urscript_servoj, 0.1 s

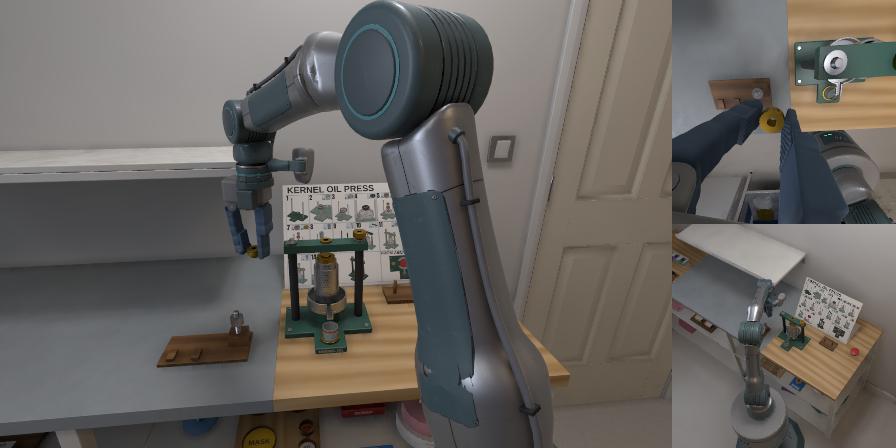R joints -31 14 91 0 75 -130, 469 262 224, 0 0 -100, -33 -94 0, 28. Torso joints 71. Base. Camera -180 167 515, 93 -8 -35, -9 -100 -1
servoj([-0.5377, 0.2435, 1.5855, 0.0005, 1.3105, -2.2637])
rq_move(176)
set_torso([0.071])
set_base([0.000, 0.000, 0.0000])

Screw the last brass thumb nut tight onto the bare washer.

servoj([-0.4564, 0.2442, 1.5165, -0.0021, 1.3813, -2.6023])
rq_move(204)
